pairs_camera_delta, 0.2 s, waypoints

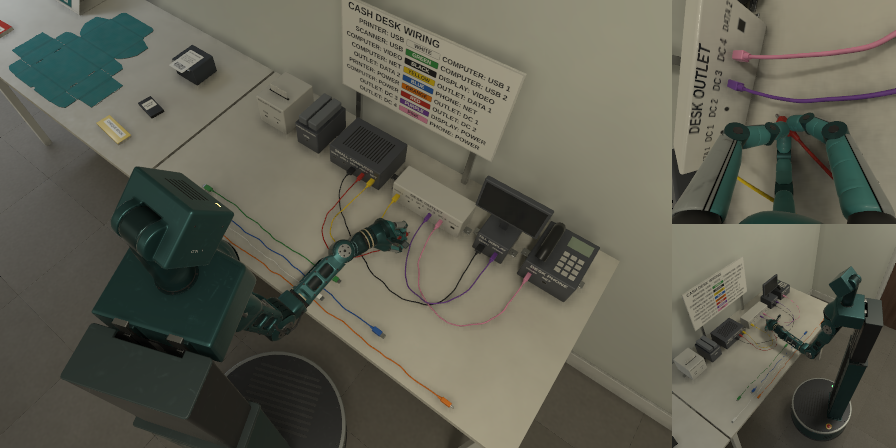R 206 34 1479, 66 2 75, -55 69 46, 2, tips 0 -2 146, 11 6 151, -11 7 151. Base. Camera 1292, -3 -53 -85

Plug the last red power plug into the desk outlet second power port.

position x=+0 y=-2 z=-3 rotation rx=-0.2 ry=-0.1 rz=+0.1 grip=+1 thumb thumb_x=+0 thumb_y=+4 thumb_z=-2 index index_x=-24 index_y=-12 index_z=-16 middle middle_x=+23 middle_y=-12 middle_z=-16 | base forward=+0 left=+0 turn_left=+0.0
